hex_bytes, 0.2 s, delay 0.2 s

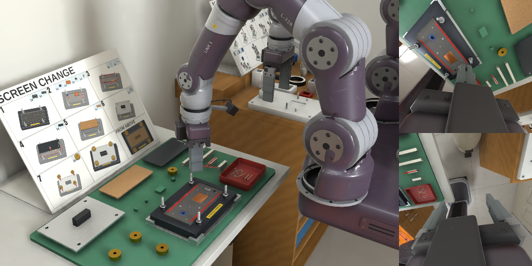R 216 506 1210, 0 100 0, 54 0 84, 94. L -4 586 949, 0 100 0, -20 0 98, 3. Base. Camera 682, 0 47 88, 100 -1 0

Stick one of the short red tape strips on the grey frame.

8008008008008008000008AB6657FC8017FEACFFF3800800800
